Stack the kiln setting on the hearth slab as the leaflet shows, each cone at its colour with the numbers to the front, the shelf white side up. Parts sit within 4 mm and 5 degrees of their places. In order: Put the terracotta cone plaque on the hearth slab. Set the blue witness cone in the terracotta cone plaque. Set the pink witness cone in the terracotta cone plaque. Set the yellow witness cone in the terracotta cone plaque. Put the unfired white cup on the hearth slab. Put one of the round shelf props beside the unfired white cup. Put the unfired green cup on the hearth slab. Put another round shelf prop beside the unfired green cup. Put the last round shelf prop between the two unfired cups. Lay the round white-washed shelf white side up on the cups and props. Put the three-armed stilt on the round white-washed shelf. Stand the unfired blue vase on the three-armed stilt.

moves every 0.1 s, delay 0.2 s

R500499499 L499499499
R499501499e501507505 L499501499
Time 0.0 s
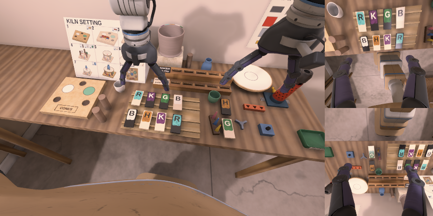C555 R560558311500600500402500518126t500426646i500574647e593478266 L487577329500600500598500482126t500575646i500426647e439492307

R499508498e504519510 L500508498e501514504
R500516498e507531513 L500516498e500525506
R500523499e507539515 L499523499e500531507
R500526499e506539514 L499526499e500532507
R500524499e503532509 L500524499e501530506
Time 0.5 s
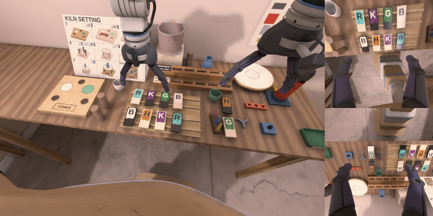C555 R560560311500600500402500518126t500426646i500574647e596483270 L487578328500600500598500482126t500575646i500426647e438493308

R499520498e500524504 L500520498e501527504
R499520498e499523503 L499520498e501527504
R499519498e499522502 L499519498e501527504
R499517499e498520501 L500517499e501526504
R499512499e497516500 L500512499e501523503
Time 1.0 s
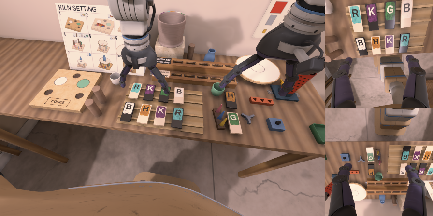C555 R560560310500600500402500518126t500426646i500574647e597486271 L487578327500600500598500482126t500575646i500426647e437498310

Re497509500 Le501515503
R500500498
hold
hold
L499500499
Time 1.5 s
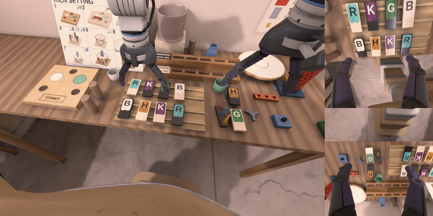C555 R560558310500600500402500518126t500426646i500574647e597485270 L487576327500600500598500482126t500575646i500426647e437499310

R501500500t500505500i500494500
R507505503501500500500t500509501i500495501e502501500
R516512508502500500500t500510503i500484504e506501497
R525518514504500499500t500503499i500496499e509501495
R533523518505500499500t500500499e513504497
R537526520506500499500t500499498i500502497e517511500
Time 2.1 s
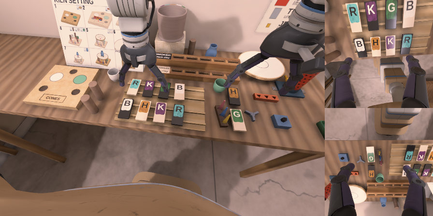C555 R565562312500600501402500518112t500435648i500564649e599485269 L487577327500600500598500482126t500575646i500426647e437499310

R538528521507500499500t500502499i500500499
R538528521508500498500t500505501i500491502
R539528521509499498500t500516502i500475502
R539528522510499498500t500501500i500501500
R538528522509500498500e522529502
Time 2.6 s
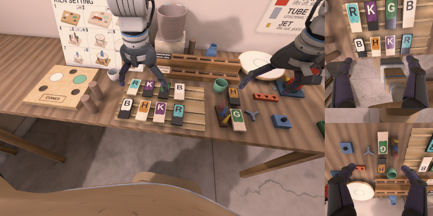C555 R584577324502599513402500518105t500438647i500559648e610493269 L487577327500600500598500482126t500575646i500426647e437499310

R539529522509500498500i500513498e522534502
R539529522509500498500e520534501
R537528520508500499500
R532526518506500499500
R526524515505500499500
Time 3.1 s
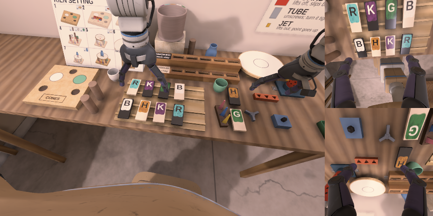C555 R605592337505596527401500517108t500438646i500562647e620508269 L487576327500600500598500482126t500575646i500426647e436499310

R518520511504500499500
R511516506503500499500
R505511502
R502505500
hold
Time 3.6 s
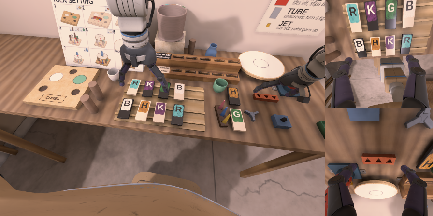C555 R616604343505594533401500517108t500437646i500562647e622517270 L487577327500600500598500482126t500575646i500426647e436499310

hold
hold
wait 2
R497497498
hold
hold
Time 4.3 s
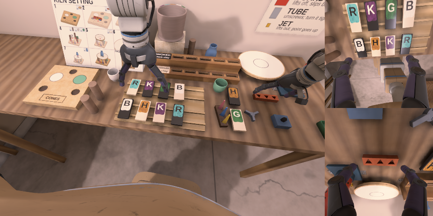C555 R616605343506594533401500517108t500437646i500562647e622517270 L487577327500600500598500482126t500575646i500426647e436499310

hold
R498506500501500499500
R497513501
R497514501
R498510500
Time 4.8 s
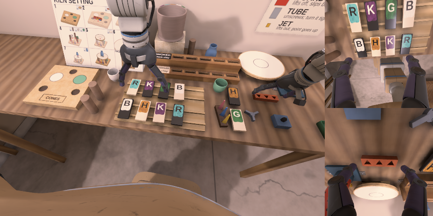C555 R616608344506594534401500517108t500437646i500562647e622519271 L487577327500600500598500482126t500575646i500426647e436499310

R498505499
hold
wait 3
R500499499t500506500i500495500
R501500499
Ri500495500
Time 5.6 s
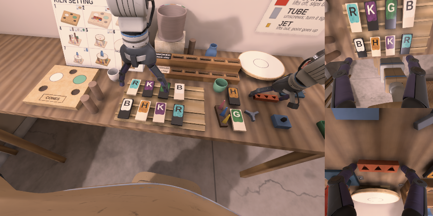C555 R615612344506594534401500517106t500439646i500561647e622521272 L487577327500600500598500482126t500575646i500426647e436499310

Ri500495500
Rt500501500i500495500
Rt500497500i500495500
Rt500496500i500495500
Rt500502500
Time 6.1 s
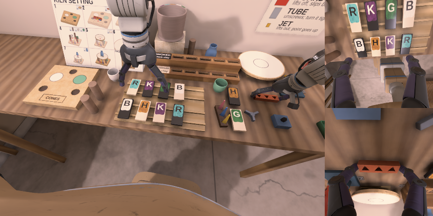C555 R616612344506594534401500517095t500443646i500554647e622521271 L487577327500600500598500482126t500575646i500426647e436499310

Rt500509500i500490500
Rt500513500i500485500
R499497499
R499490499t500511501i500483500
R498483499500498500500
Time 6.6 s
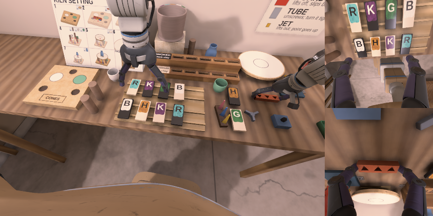C555 R616612344506594534401500517091t500444646i500552646e622521271 L487577327500600500598500482126t500575646i500426647e436499310

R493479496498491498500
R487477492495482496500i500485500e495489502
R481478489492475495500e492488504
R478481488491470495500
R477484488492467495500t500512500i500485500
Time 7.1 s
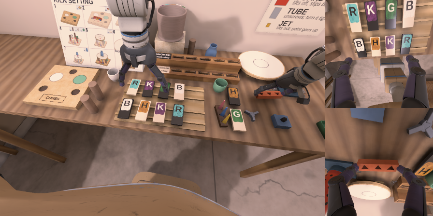C555 R610601341502596528401506488077t500450647i500544647e621515271 L487577327500600500598500482126t500575646i500426647e436499310

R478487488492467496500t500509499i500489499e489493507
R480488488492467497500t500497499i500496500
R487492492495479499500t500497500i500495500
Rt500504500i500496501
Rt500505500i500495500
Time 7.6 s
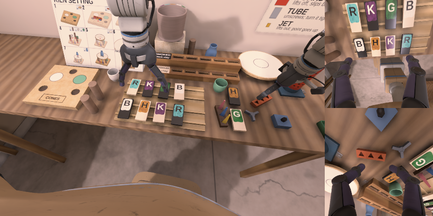C555 R601596336496599516419507442061t500454646i500532646e616510273 L487576327500600500598500482126t500575646i500426647e437499310

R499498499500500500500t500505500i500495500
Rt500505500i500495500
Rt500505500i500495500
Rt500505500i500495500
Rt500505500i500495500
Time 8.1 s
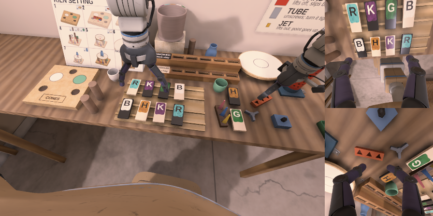C555 R601596336496599516419507441046t500463646i500525647e616510273 L487576327500600500598500482126t500575646i500426647e437499310

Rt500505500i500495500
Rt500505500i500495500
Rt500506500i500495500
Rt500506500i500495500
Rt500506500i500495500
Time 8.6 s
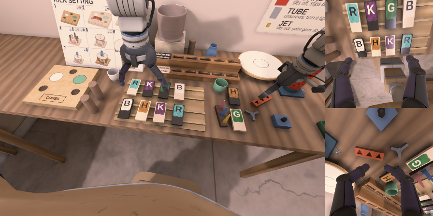C555 R601596336496599516419507441031t500471646i500518647e616510273 L487576327500600500598500482126t500575646i500426647e437499310

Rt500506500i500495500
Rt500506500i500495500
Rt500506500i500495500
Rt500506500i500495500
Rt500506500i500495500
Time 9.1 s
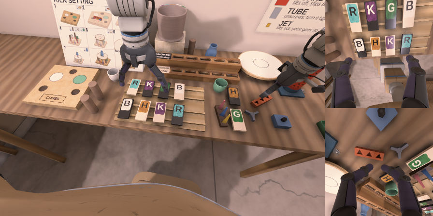C555 R601596336496599516419507442015t500480646i500511647e616510273 L487576327500600500598500482126t500575646i500426647e437499310

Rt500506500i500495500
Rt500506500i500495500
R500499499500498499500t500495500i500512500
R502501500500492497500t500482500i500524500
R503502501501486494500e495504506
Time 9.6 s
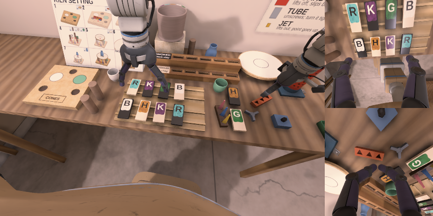C555 R602596336497599516421507439009t500485646i500510647e616510273 L487576327500600500598500482126t500575646i500426647e437499310

R504502502501479491500
R505503502500474489500e490503509
R505503503499471487500e489505510
R504503502498470486500e488503510
R504502502497469486500e488503510
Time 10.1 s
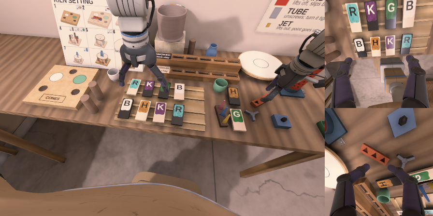C555 R605599338508598517456518412043t500470646i500530647e613511276 L487576327500600500598500482126t500575646i500426647e437499310

R504503502496469487500e488504510
R504504501495469487500
R504504501494471487500e487506510
R503504501494473488500
R502505501494475489500
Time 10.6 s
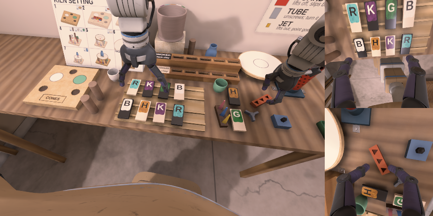C555 R608601339520597516508515401043t500470646i500530647e608512280 L487577327500600500598500482126t500575646i500426647e437499310

R502505501495479491500
R501504500496484493500e491506507
R500504499496489495500e495509505
R499502499498493497500e496509505
R500500499499497498500
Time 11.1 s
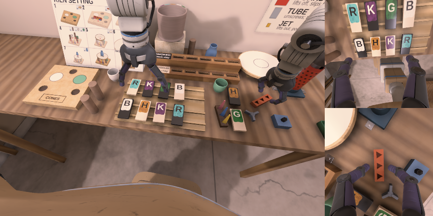C555 R609605340529594516544501410043t500470646i500530647e604514283 L487577327500600500598500482126t500575646i500426647e437499310

R500499498500499499500
hold
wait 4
R500499498
hold
hold
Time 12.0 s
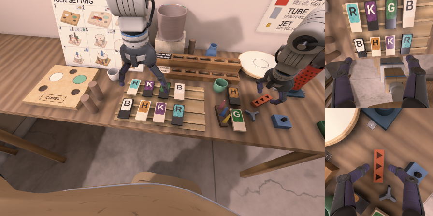C555 R609605340530594516546500411043t500470646i500530647e604515283 L487576327500600500598500482126t500575646i500426647e437499310

hold
R499506499
R498514499
R499515499
R499511498
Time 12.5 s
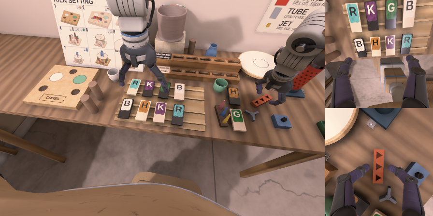C555 R609608340530594516546500411043t500470646i500530647e604517284 L487576327500600500598500482126t500575646i500426647e437499310

R499505498500500500500
hold
R499498499
hold
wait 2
R499499499t500506500i500494500
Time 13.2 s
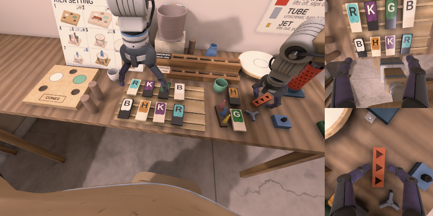C555 R609611340530594516546500411043t500470646i500530647e603519284 L487576327500600500598500482126t500575646i500426647e437499310

R499499500
Rt500506500i500494500
R499499499t500506500i500494500
Rt500506500i500494500
Rt500506500i500494500
Rt500501500i500497500
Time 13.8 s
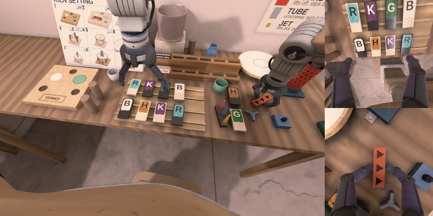C555 R609612340530594516546500411025t500480647i500521647e603519284 L487576327500600500598500482126t500575646i500426647e437499310

Rt500504498i500494498
Rt500507497i500489496
Rt500510496i500485494
R499497499i500486495 L497499499t500495500i500506500
R499491498t500508497i500488496 L488498501502500499500t500488500i500512500e489496498
R499482498500499500500t500505499i500492498 L477496503505501498500t500488500i500512500e475490495
R495471497499495501500i500494498 L464494505508502497500t500490500i500511500e461484489
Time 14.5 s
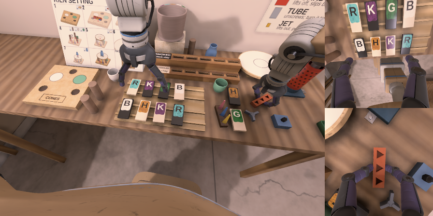C555 R609611340530594516546500411023t500480646i500520647e603518284 L485576327500600501598500482120t500569646i500432647e434498310

R490461496497490501500i500493498 L455494506511503496500t500493500i500511500e450482483
R480460493495484501500t500507498i500492497 L450494506514503495500t500495500i500511500e443491480
R468462491495479502500i500490497 L449494507516503495500t500495500i500511500e439501479
R459469488495476503500t500508497i500488496 L451494507517503495500t500494500i500511500
R454474486494473504500t500509497i500487496 L452494507517504495500t500493500i500511500
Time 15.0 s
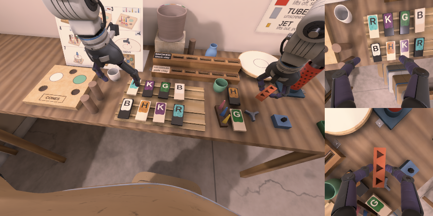C555 R599591337523596517568497426023t500480646i500521647e604506280 L460574332510596525597497476088t500555646i500451647e407492301

R451482485494470504500i500486495 L453495507518503495500t500492500i500511500
R450487485495469504500t500509497 L454495507518503496500t500492500i500512500
R451492485497468504500 L454494507517503496500t500492500i500512500
R451494485498467504500 L452494507517503496500t500492500i500512500
R450495484498466504500 L452495507516502497500t500492500i500513500
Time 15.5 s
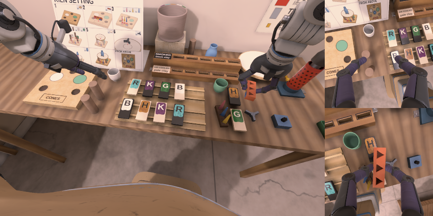C555 R573584330508598518597497474023t500481646i500520647e601498278 L436571337521582553595497468059t500543646i500468647e376508283

R451496485499466504500 L455495507514502497500t500489500i500506500
R452497486501467504500e489495502 L463495506511501498500t500488500i500506500
R452496485502467505500 L470496505508501499500t500487500
R452496485503468504500 L479497503505500500500t500498499i500505499
R450496485504468504500 L486498501504500500500t500491497i500515495
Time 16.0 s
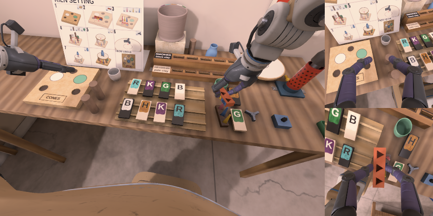C555 R549583324492598518596502529023t500481646i500520647e596495279 L417569342526569567594499465034t500528647i500478647e363535260

R449496484504469504500 L493498500t500496499i500505499
R450496485505472504500 Lt500488498i500512496
R452496485505476504500 Lt500499501i500492502
R456496486505480503500
R463496488504485502500
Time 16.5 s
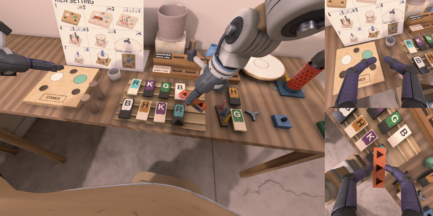C555 R519581315476595517564503577023t500481646i500520647e585495282 L413569342526567570594500465016t500519645i500486645e362538256

R470497490503489502500
R478497493502492502500
R485498495502495501500
R494498496501498501500
R498498497
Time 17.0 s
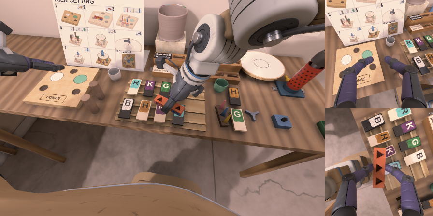C555 R506581312471594517551500586023t500481646i500520647e576495283 L413569342526567570594500465025t500521646i500479646e362538256

R501498499
hold
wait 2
R502499499 L501497498
R503499499 L501496498
L502496498
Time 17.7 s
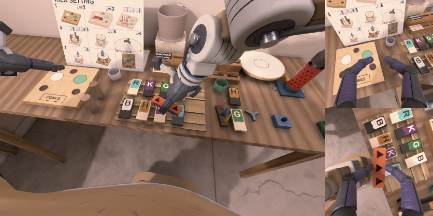C555 R506581312470594517551500586023t500481646i500520647e576495283 L413569342526567570594500465026t500521646i500479646e362538256

hold
hold
hold
B501503502
B504510507
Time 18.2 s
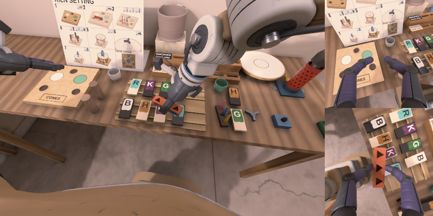C555 R506581312470594517551500586023t500481646i500520647e577495283 L414568342526567570594500465026t500521646i500479646e362538256

B508520513
L498500500 B512530518
B515539524
B518546529
B520552533
